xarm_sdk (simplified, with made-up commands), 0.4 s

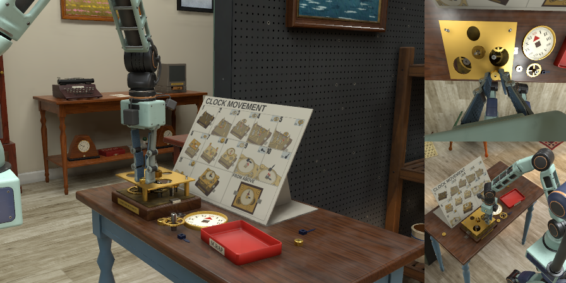R 432 142 103, 1 0 -100, 36 -93 0, 24. Base. Camera -32 -847 395, 55 81 -19, 83 -56 1
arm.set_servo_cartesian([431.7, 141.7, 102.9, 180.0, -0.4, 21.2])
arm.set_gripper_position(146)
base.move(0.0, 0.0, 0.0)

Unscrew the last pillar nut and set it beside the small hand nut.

arm.set_servo_cartesian([430.8, 141.3, 104.0, 179.5, -0.2, 74.5])
arm.set_gripper_position(116)
base.move(-0.1, -0.1, 0.0)
